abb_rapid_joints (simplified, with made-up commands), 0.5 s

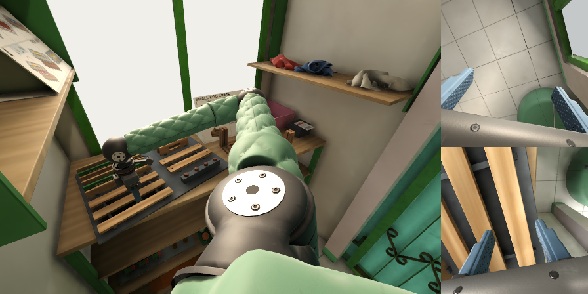R joints 73 82 -86 127 80 -81 -14, 553 -445 105, 0 0 -100, -86 51 0, 58. L joints -16 76 -3 137 58 -91 60, 457 467 51, 6 16 -98, 25 -96 -15, 110. Torso joints 702. Base. Head -72 34. Camera 85 -84 660, 26 -79 -56, -95 -31 0
T_ROB_R: MoveAbsJ [72.6,81.8,-85.9,127.0,79.9,-81.2,-13.6], v10, fine, tool0;
T_ROB_R: g_MoveTo 57.8;
T_ROB_L: MoveAbsJ [-16.0,76.5,-2.6,137.2,58.0,-91.3,60.3], v10, fine, tool0;
T_ROB_L: g_MoveTo 110.0;
Set_torso [701.8];
Set_base [0.0,0.0,0.0];
Set_head [-71.7,34.2];

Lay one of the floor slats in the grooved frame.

T_ROB_R: MoveAbsJ [69.9,80.0,-88.9,125.2,75.9,-77.0,-13.2], v150, fine, tool0;
T_ROB_L: MoveAbsJ [-16.2,76.6,-2.4,137.3,58.1,-91.3,60.4], v10, fine, tool0;
